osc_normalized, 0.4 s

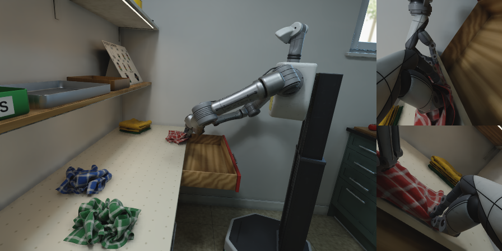R 706 -221 833, 33 13 -93, 88 32 36, 0, tips 18 44 134, 26 55 136, 3 51 135, -11 49 131. L 656 -77 834, 37 -18 -91, -18 95 -26, 0, tips 16 -38 135, 23 -49 125, 5 -48 121, -11 -59 131. Base. Camera 135 1275 1313, 35 -90 -26, -92 -37 7

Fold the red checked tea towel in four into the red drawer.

[-0.191, -0.074, -0.110, -0.006, 0.027, 0.001, 1.00, 0.000, 0.000, 0.000, 0.000, 0.000, 0.000, 0.000, 0.000, 0.000, 0.000, 0.000, 0.000, -0.189, -0.076, -0.114, -0.010, 0.026, 0.013, 1.00, 0.000, 0.000, 0.000, 0.000, 0.000, 0.000, 0.000, 0.000, 0.000, 0.000, 0.000, 0.000, 0.000, 0.000, 0.000]
